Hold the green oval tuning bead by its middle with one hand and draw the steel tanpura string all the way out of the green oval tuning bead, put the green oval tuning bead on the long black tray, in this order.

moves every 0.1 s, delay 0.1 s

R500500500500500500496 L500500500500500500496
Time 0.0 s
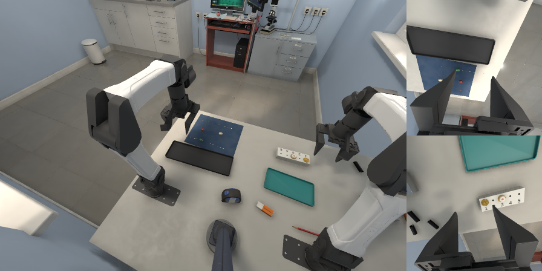C551 R620632334498600497407499537074 L473620358500600498407500537075

R497500501501498499500 L501502501500498500500
R492499502502495498497 L502505502500495501496
R483498503504491496500 L505509504499489502500
R472496506507486493496 L507513507499483502496
R465495508508482492500 L510516508499480502500
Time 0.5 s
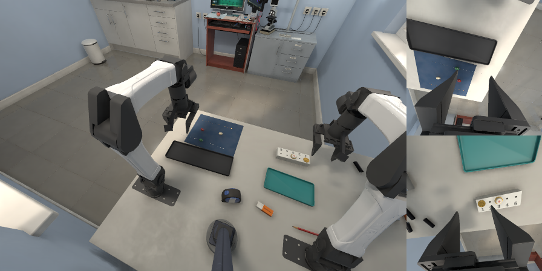C551 R612633336504600503403503524064 L476623360499600498402499521063

R463495508508481492496 L511516508499479502496
R465497508508482492500 L511516509499479502500
R465498507508482492497 L510515509500479503496
R464497507508482492500 L511516508500479503500
R463497507508482492496 L511516508499478502496
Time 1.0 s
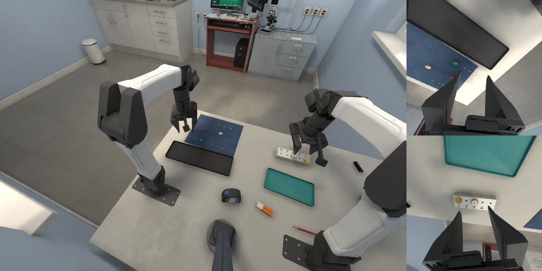C551 R596632340512598517401513498057 L481628364497600497401497489055

R463497508508482492500 L511516508499479502500
R464498508508482493497 L511516508500480502496
R464498508508481492500 L511516508500479502500
R464499507508481492496 L511516508499479502496
R464501507507482492500 L511517508499479502500
